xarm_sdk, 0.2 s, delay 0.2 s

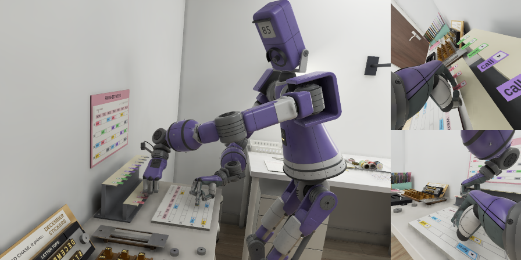R 419 219 38, 35 60 -72, 87 8 49, 0, tips 21 44 80, 18 47 124, 6 43 74, -10 40 66. L 597 222 57, 1 5 -100, -19 -98 -5, 4, tips 17 -32 106, 18 -58 108, 6 -44 74, -10 -40 66. Base. Camera 520 1203 519, -7 -98 -21, -100 6 8
right.set_servo_cartesian([418.7, 218.9, 38.2, 145.6, -29.5, 114.2])
right.set_gripper_position(0)
right.move_thumb(21.0, 44.3, 80.4)
right.move_index(17.7, 47.3, 124.4)
right.move_middle(5.9, 43.4, 74.3)
right.move_ring(-10.0, 40.4, 66.5)
left.set_servo_cartesian([596.9, 221.7, 57.0, -176.9, 0.1, -10.9])
left.set_gripper_position(33)
left.move_thumb(17.2, -32.3, 106.4)
left.move_index(18.3, -58.5, 108.3)
left.move_middle(6.1, -43.6, 73.8)
left.move_ring(-10.0, -40.3, 65.8)
base.move(0.0, 0.0, 0.0)

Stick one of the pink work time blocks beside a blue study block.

right.set_servo_cartesian([418.7, 218.9, 38.1, 145.6, -29.5, 114.2])
right.move_thumb(20.9, 44.4, 80.4)
right.move_index(17.5, 48.0, 124.9)
right.move_middle(5.9, 43.4, 74.2)
right.move_ring(-10.0, 40.4, 66.4)
left.set_servo_cartesian([596.9, 221.8, 56.4, -177.0, 0.1, -10.9])
left.set_gripper_position(14)
left.move_thumb(17.2, -33.5, 105.4)
left.move_index(18.5, -56.0, 106.4)
left.move_middle(6.1, -43.6, 70.8)
left.move_ring(-10.0, -40.3, 62.8)
base.move(-0.1, 0.0, 0.0)
